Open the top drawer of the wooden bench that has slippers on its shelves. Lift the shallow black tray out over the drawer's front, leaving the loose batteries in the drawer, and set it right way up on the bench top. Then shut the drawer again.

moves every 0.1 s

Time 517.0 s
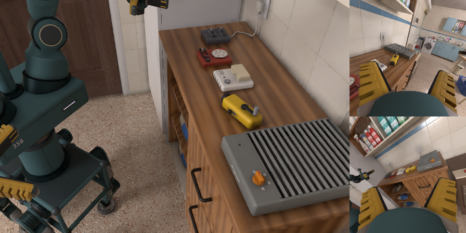C543 R430610339585507553548534419087e347549359 L479608500558507419419492442087e406537516

hold
R500503500 L500503500
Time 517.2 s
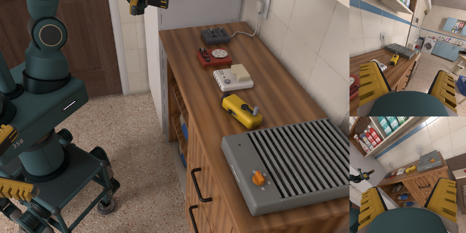C543 R430610339585507553548534419087e347549359 L479608500558507419419492442087e406537516

R500510500e500509500 L500510500e501509500
R500517500e500518500 L500517500e499518500
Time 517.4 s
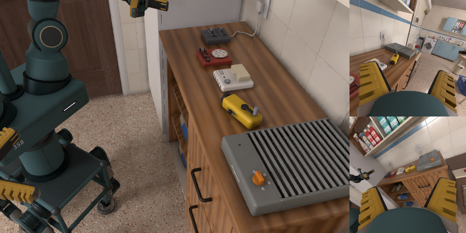C543 R430613339585507553548534419087e347551359 L479612500558507419419492442087e406539516

R500520500e499521501 L500519500e498521499
R500516500e499518501 L500516500e498518499
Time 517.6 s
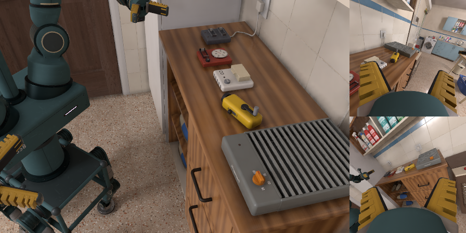C543 R430617339585507553548534419087e347555359 L479616500558507419419492442087e406544516

R500508500e499510501 L500509500e499510499
hold
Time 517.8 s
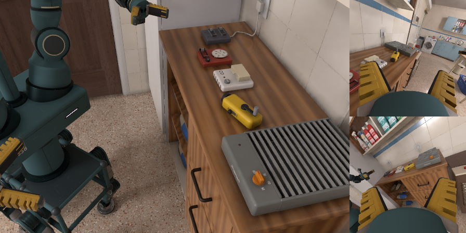C543 R430618339585507553548534419087e347558359 L479617500558507419419492442087e406546516

hold
hold
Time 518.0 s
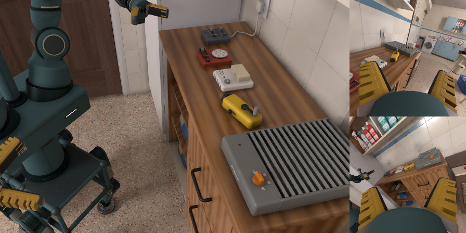C543 R430618339585507553548534419087e347558359 L479617500558507419419492442087e406546516

hold
R506510505503502502460 L501503490502501501460
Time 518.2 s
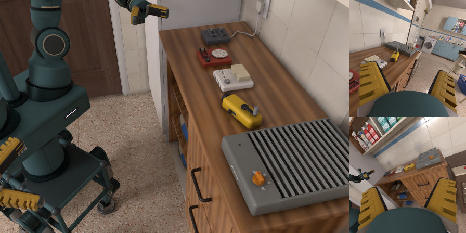C543 R430619339585507552547534419087e347558359 L479617499558507419419492442087e406546516

R513519512506503504460 L502507478505503502460
R520529518510505506460 L503511465508504503460
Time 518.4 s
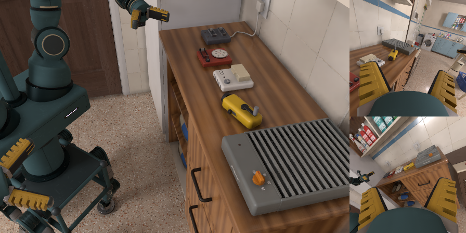C543 R434624342586507551544540420087e349559358 L480619493555512417418493444083e405546515

R525535522512506508500 L504514458511504503500
R527539525513507509460 L503515452512505504460
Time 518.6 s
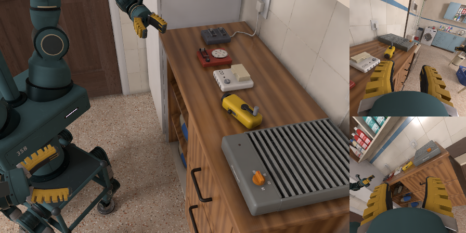C543 R440632348588508547537551422053e353561356 L481622483552520417416496446049e405546514

R527539524513508509466 L504515452512505504474
R527540525514508510500 L504516451512505504500
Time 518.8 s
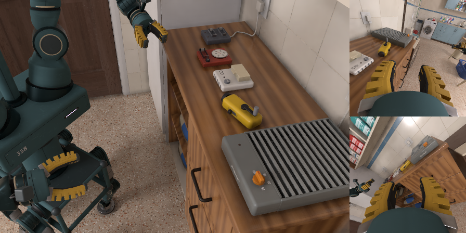C543 R446641353590509543529561426046e358564353 L482626473548529417414497450045e405545514

R527540525514507510500 L504516451512506504500
R527540525513507509500 L504515451512506504500
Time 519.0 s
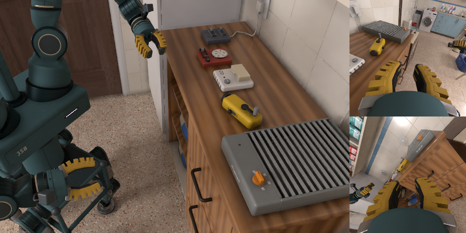C543 R452649359591512540521570432032e365569350 L483629462543538418411499454027e408546514

R526540524513508509500 L504515451512505504500
R527540525514508509500 L503516450512505504500
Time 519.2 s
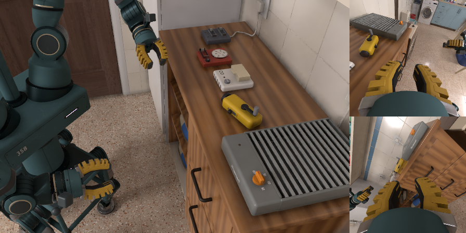C543 R457658364592514535512578439032e372574348 L483633451538546420410500457027e412547513

R527539525513507509500 L504516451512505504500
R527539525513507509500 L504515451512505504500
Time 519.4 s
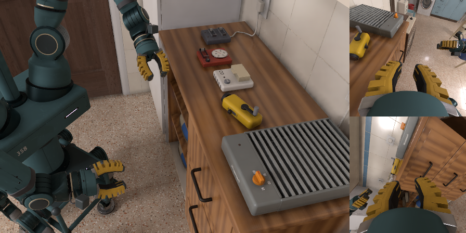C543 R463667370593517532503584447032e380581347 L484636440533554423408501461027e418549513

R526539523513507510500 L504514453512505504500
R526537522513507509500e534528505 L504514454511505504500
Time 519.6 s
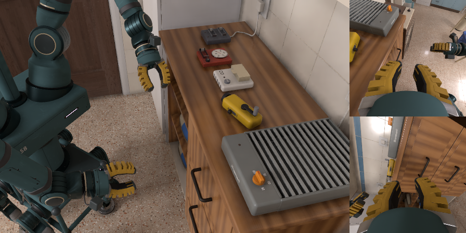C543 R469675375593521530494589455032e388588347 L485639430528562427406501465027e426551511

R525534521512507508500 L504514456510505504500
R524531519511506507500 L504512460509504503500
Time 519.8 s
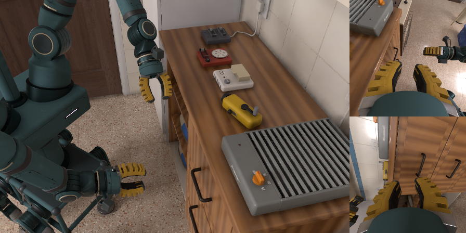C543 R475683380593523527487592464032e395594348 L486643421524568431405501469027e433554506

R523528514510506507500 L503510464508504502500e518503465
R524528513510506507500 L502510464509504503500e513502459
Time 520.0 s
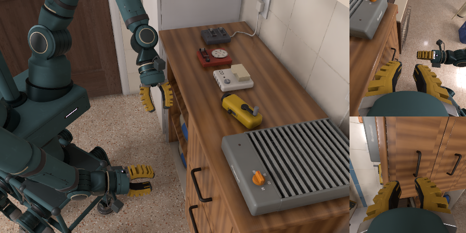C543 R480689382593526525481594472032e400600349 L487645413520572434404501472027e438555499

R529529512510506507500 L503512464509504503500
R533532512512506509500 L503513461509504503500
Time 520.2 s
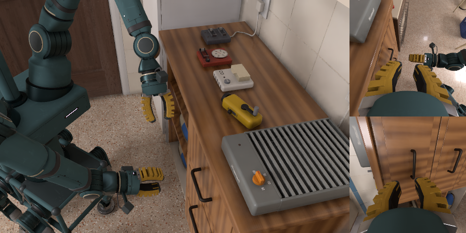C543 R487696385593530523474595481032e405606351 L488647404516577439403500475027e440555489

R529528509511506508500 L503510468508503503500
R523521506508505506500 L501507478506502502500
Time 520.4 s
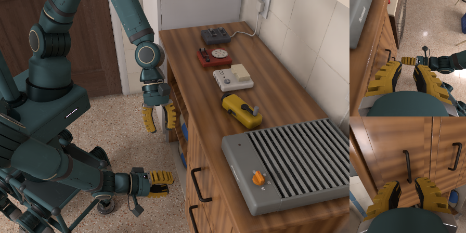C543 R493702387592533522468594490032e409613353 L488649398513581443403500477027e440556478

R513511503504503503500 L500503489
R505503501
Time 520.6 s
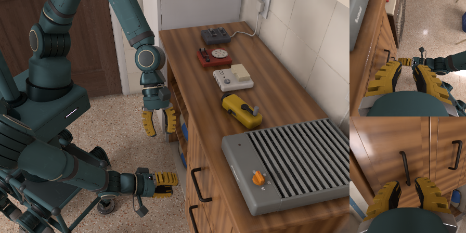C543 R495704388592534521467594493032e411616354 L488650396513582444403500477027e440557474

hold
hold
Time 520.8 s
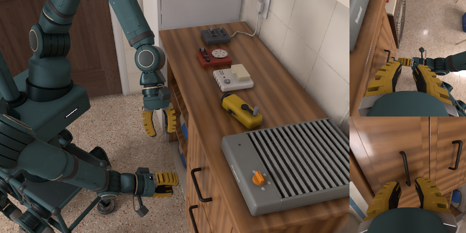C543 R495703388592534521467594493032e411616355 L488650396513582444403500477027e440557474

R512504503
R526509506
